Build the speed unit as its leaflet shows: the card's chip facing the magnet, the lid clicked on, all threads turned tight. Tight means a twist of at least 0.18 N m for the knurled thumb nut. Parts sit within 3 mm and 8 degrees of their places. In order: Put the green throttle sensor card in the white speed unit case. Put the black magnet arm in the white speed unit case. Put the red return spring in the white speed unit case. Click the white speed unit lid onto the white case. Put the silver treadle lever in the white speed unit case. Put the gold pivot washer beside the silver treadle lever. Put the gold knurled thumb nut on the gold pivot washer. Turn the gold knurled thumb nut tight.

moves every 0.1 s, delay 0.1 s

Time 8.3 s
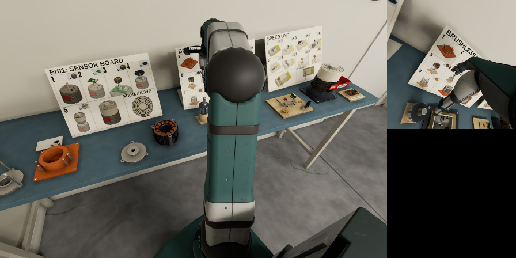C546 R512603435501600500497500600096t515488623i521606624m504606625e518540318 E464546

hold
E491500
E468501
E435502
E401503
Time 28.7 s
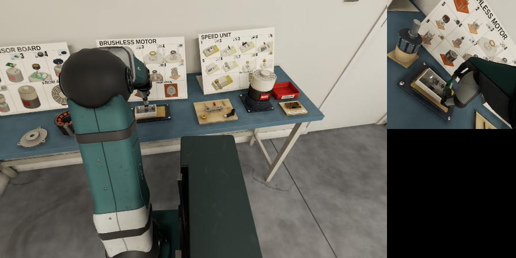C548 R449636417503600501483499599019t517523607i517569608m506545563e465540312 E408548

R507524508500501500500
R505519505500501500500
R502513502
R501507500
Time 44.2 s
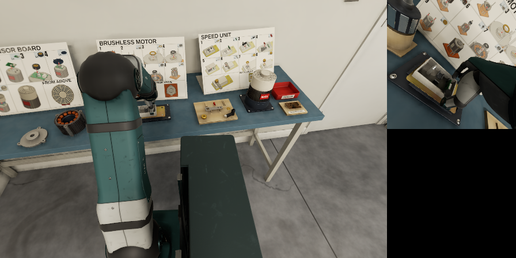C548 R451650420503600501485499599023t517520607i517572608m506545563e465545321 E408548

R500497500
R501490499i500501500m500499502
R501482497m500499506
R501476495i500500499
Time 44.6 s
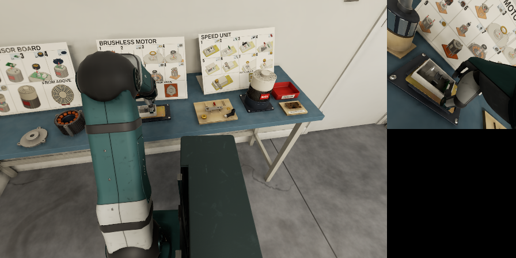C548 R452647420503600501485500599023t517520607i517574608m506544564e465544320 E408548

R501472493m500500506
R501476493i500499500m500500506
R500487496t499500499
R500496499m500500503
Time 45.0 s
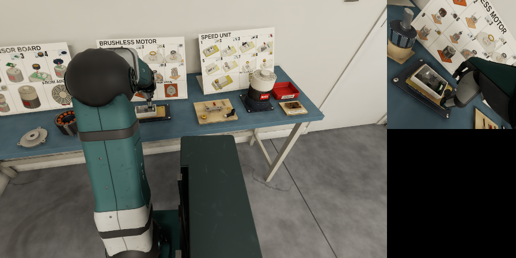C548 R452637417503600501485499599023t517520607i517573608m506544572e466540313 E408548

hold
Rm500500501
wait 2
Rt500500502i500501502m500500501
Rt501496508i500508510m499501511
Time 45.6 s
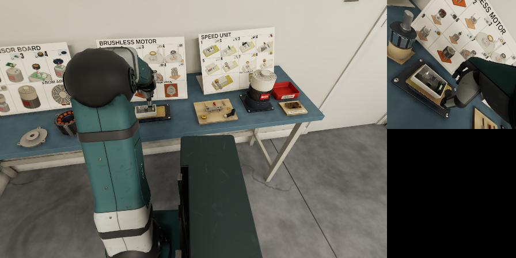C548 R452636417503600501485500599023t516520606i517573608m506544574e466540312 E408548

Rt501485516i501520516m498514534
Rt501474515i505527513m499537546
Rt498473509i507522506m501557538
Rt499482502m502544518
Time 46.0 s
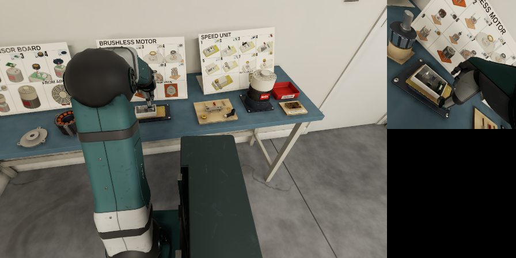C548 R452636417503600501485500599066t517501623i519598625m504565617e466540312 E408548

Rt498492499i503504499m502526502
Rt499497499m501512499
hold
hold
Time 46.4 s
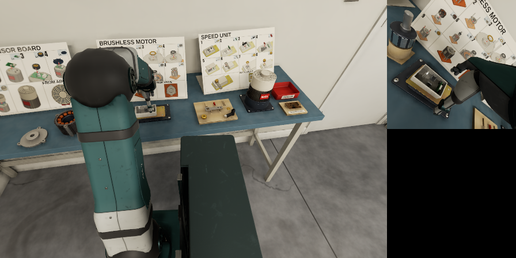C548 R452636417503600501485500599096t515489623i523602625m507604625e466540312 E408548

R500500500498496497500t500508501i501498500m500495500
R501500499496492494500t500517502i501491500m500488500
R502500497493485489500t500516501m500488500
R503500496490479486500t500513500m500488500
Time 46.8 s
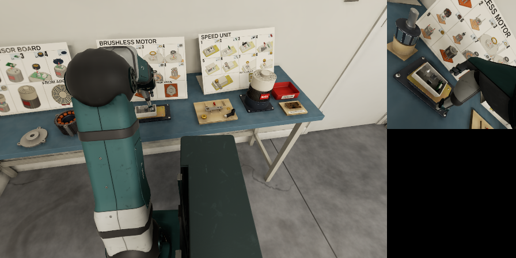C548 R453636417510599497477505597082t515499625i524595627m507597625e466540313 E408548

R503500496489475485500t500511500i500493499m500488500
R503500496488473485500t500514500i500490500m500488500
R504500495488473486500t500513500i500490500m500488500
R504501495488472488500t500510500i500489500m500488500
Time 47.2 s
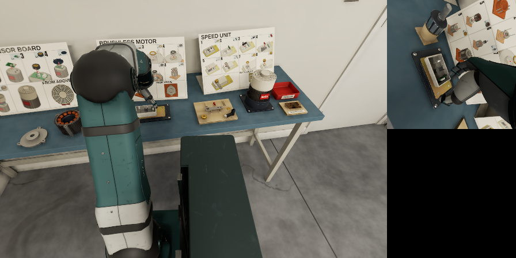C548 R455636414534593490447528580054t515515625i524585626m507583625e465543317 E408548

R504500494488471489500t500509500i500489500m500488500
R504500494488471490500t500503500i500488500m500493500
R505500494488471492500t500502500i500494500m500495500
R505501494487471493500i500497500m500499500
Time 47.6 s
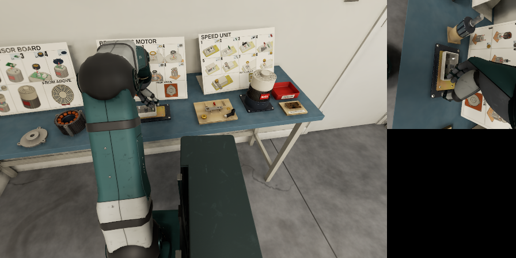C548 R457636412553585493426550545032t515524625i524571626m507570625e464546322 E408548

R506501494487471494500t501509498i499496499m500495499
R506500493487471496500t500503500i500497500m500498500
R506500493487471497500t501509498i499494499m500495499
R506499494486471499500t500498500i501500500m499500500
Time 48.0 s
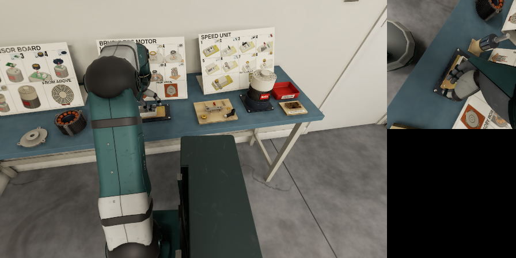C548 R460636409560580503420560499024t515528624i524568625m507567625e463550327 E408548

R507500494486471500500t500497500m500501500
R507499494486472502500i500502500
R507499494486472503500
R507499494486473505500t500499501
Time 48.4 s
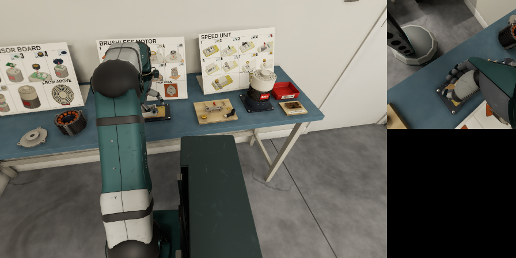C548 R463636407556582512430554454026t515527624i524567625m507567625e463554332 E408548

R508499494486474506500
R507499494486474508500
R507499495486474509500
R507499496485475510500
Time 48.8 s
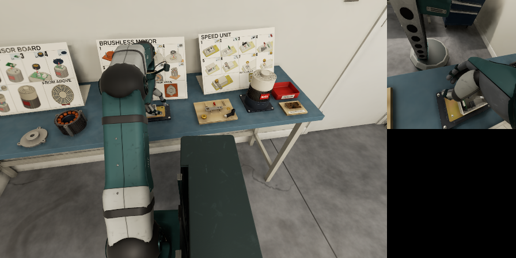C548 R466635405541590514451535420026t515526625i523567625m507567625e464559336 E408548

R507499496485477512500
R507500496486478513500
R506500496489482512500
R504499497491487509500
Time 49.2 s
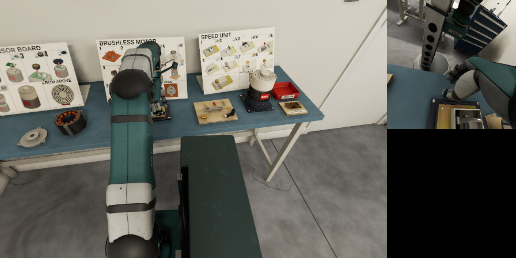C548 R469635403521598505478510403026t515526625i523567625m507567625e466565341 E408548

R502499498495493505500
R500501500498497502500
hold
R499500500
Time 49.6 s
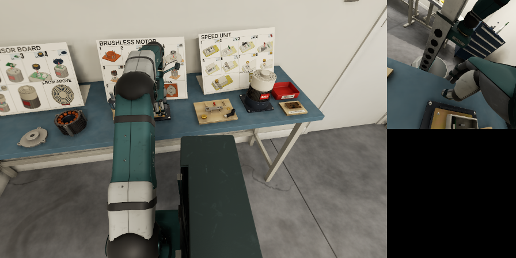C548 R469635402513599500487502401026t515526625i523567625m507567625e467568343 E408548

hold
hold
hold
B496500502
B488500505
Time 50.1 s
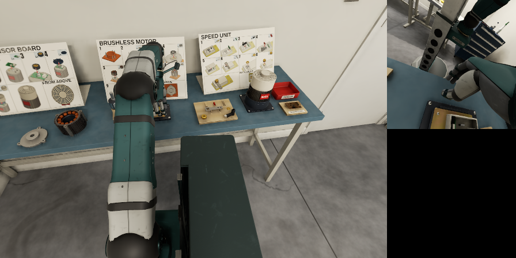C548 R469635402514599500487502401026t515526625i523567625m507567625e467568343 E408548

B479500508
R502500500 B471500512
B463499516
B456499519
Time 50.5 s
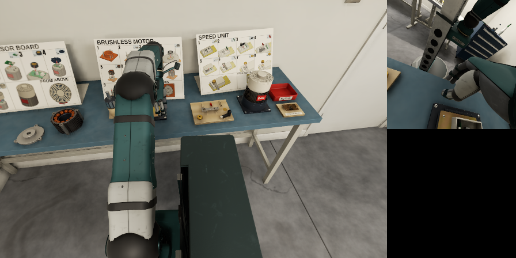C548 R470635402514599500487502401026t515526625i523567625m507567625e465568343 E408548

B449499519
B444499521
B439499525
B434498527
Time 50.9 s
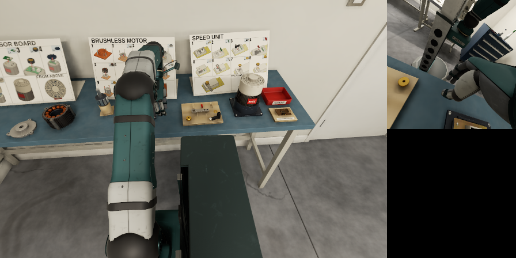C548 R469635402514599500487502401026t515526625i523567625m507567625e464568343 E408548

R500500500 B431498528
B430498528
B429498528
B429498528
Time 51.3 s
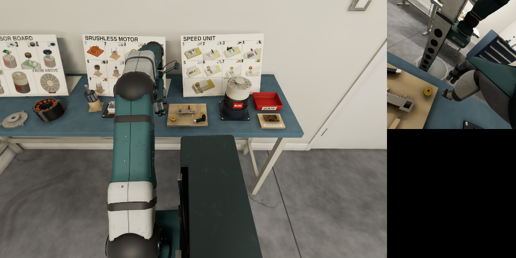C548 R469635402514599500487502401026t515526625i523567625m507567625e464568343 E408548

B430498527
B432498527
B436498525
B441499523
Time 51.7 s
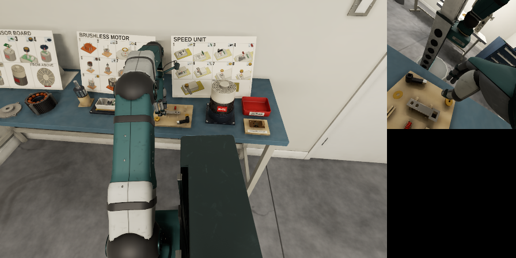C548 R469635402514599500487502401026t515526625i523567625m507567625e464568343 E408548

B446499521
B452499520
B458499517
R500500500 B466499513
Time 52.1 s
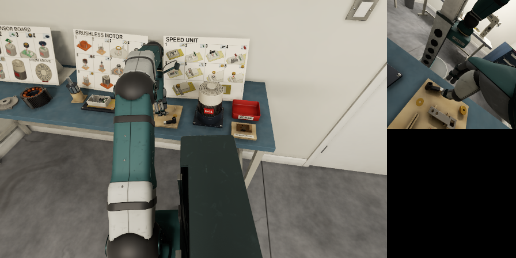C548 R469635402514599500487502401026t515526625i523567625m507567625e464568343 E408548

B474500510
B483500506
B491500504
hold
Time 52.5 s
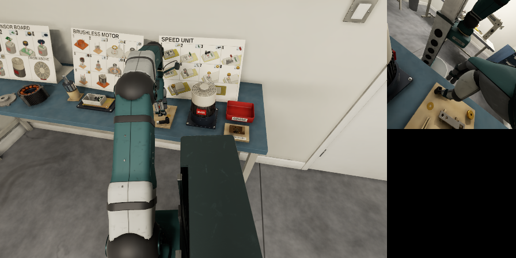C548 R469635402514599500487502401026t515526625i523567625m507567625e466568343 E408548

hold
hold
hold
R500501500
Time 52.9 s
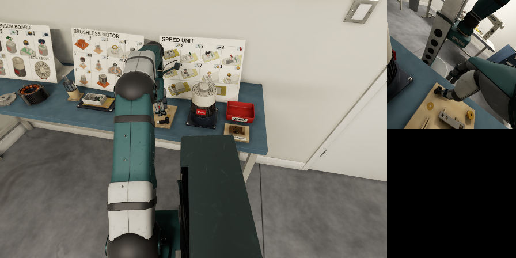C548 R469635402514599500487502401026t515526625i523567625m507567625e467568343 E408548

R502509500
R503518499
R504524499500500501500
R504525499
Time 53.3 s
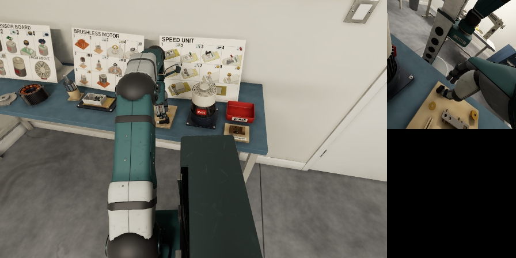C548 R470641402513599500486502401026t515526625i523567625m507567625e467569343 E408548

R503520500
R501513500
R501506500
R501502500
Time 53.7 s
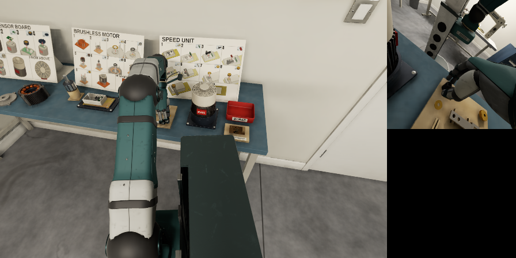C548 R471648402513599500486502401026t515526625i523567625m507567625e468571345 E408548

R500501500
Rt500506500i500495500m500495500
Ri500490500
Rt500506500i500493500m500495500
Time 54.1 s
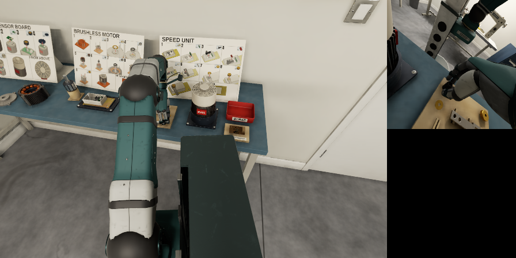C548 R471649402513599500486502401021t515528625i523565625m507565625e468571345 E408548

Rt500505500i500495500m500495500
Rt500505500i500499500m500495500
Rt501510496i499495498m499496498
Rt501518493i499491497m499494496
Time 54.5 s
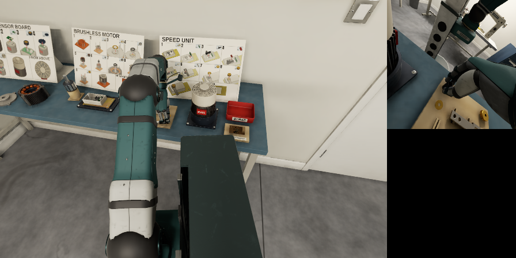C548 R471649402513599500486502401012t515532625i524560626m507560626e468571345 E408548

Rt502519492i498490496m499493495
hold
Rt501519492i498490496m500490495
Rt502522491i498488495m500488495
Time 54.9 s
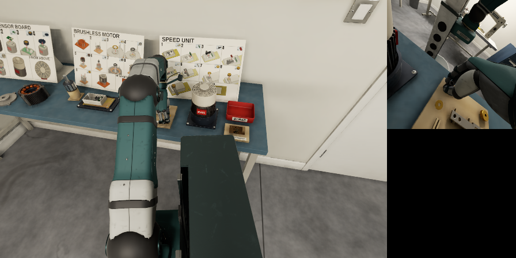C548 R471649402513599500486502401008t516536623i523558625m506561624e468571345 E408548

Rt502524490
Ri498488495m499487494
R500499500
R500497500
